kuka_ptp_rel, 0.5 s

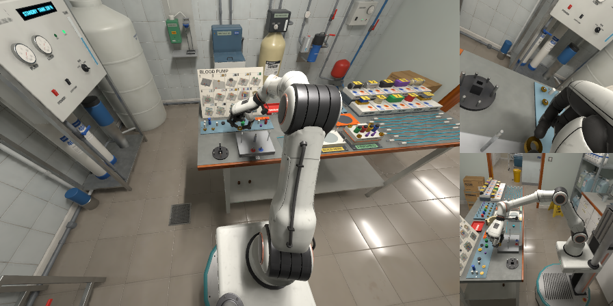R joints 11 30 86 22 74 -120, 683 15 79, 2 0 -100, 38 93 1, 10, tips 25 43 155, 25 86 157, 9 64 90, -14 60 80, -31 59 72. Torso joints 459. Base. Camera 18 148 671, 63 -7 -77, -11 -99 0

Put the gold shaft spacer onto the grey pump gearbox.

PTP_REL {A1 7.69, A2 -7.83, A3 7.56, A4 -2.99, A5 5.09, A6 -6.81}
GRIP(0.0)
